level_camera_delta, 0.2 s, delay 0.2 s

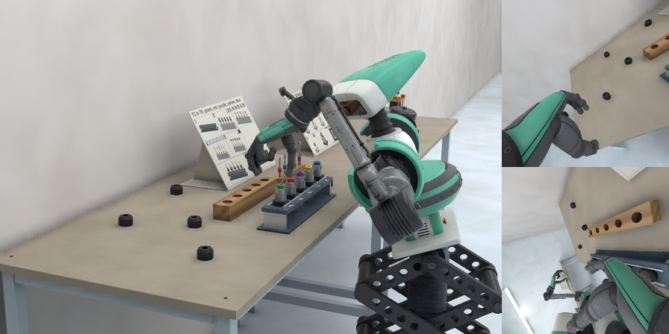R 147 391 2296, 5 -39 -92, -53 76 -36, 96, tips 15 -12 123, 23 106 124, 6 106 125, -10 40 66, -21 39 60. L 52 415 1635, 0 100 1, 96 0 -29, 60, tips 15 -9 124, 24 -84 125, 7 -84 125, -10 -41 66, -22 -39 60. Base. Camera 1473, 0 24 97, 100 0 0

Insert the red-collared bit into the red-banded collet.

R419509560414524418500t500500500i500500500m500500500r500500500l500501500 L500500500t500500500i500500500m500500500l500500500
